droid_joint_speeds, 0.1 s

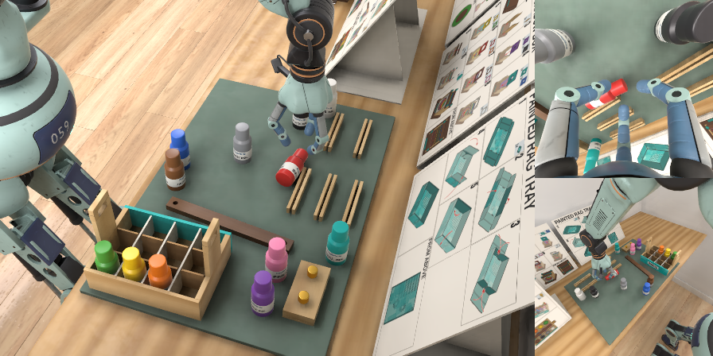R joints -7 41 90 -2 41 -11, 535 63 65, 1 0 -100, 95 32 1, 42, tips 0 -29 147, 25 15 147, -25 14 146. Torso joints 270. Base. Camera 676 -772 821, -17 68 -72, 97 26 2

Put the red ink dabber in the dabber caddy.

[0.01, 0.14, -0.04, 0.00, -0.10, -0.01, 0.70, 0.000, 0.000, 0.000, 0.000, 0.000, 0.000, 0.000, 0.000, 0.000, 0.000, 0.000, 0.000, 0.00]
